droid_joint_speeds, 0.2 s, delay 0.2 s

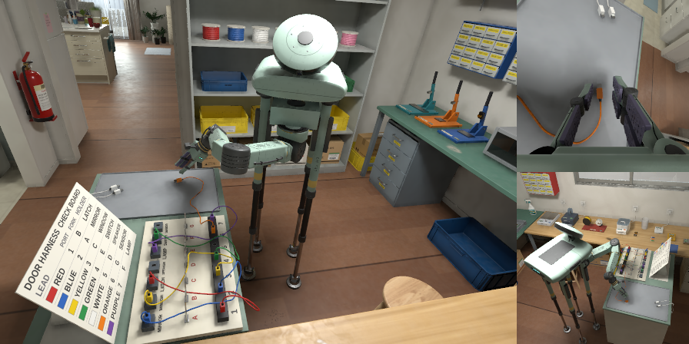R joints 26 104 94 136 126 75 -122, 237 -495 100, 13 -66 -74, -79 -52 33, 33. Torso joints 614. Base. Camera 1381 -20 861, -84 -8 -54, -14 99 7

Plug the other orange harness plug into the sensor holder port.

[0.04, -0.03, 0.03, -0.02, 0.03, 0.02, -0.05, 0.73, 0.000, 0.000, 0.000, 0.00]
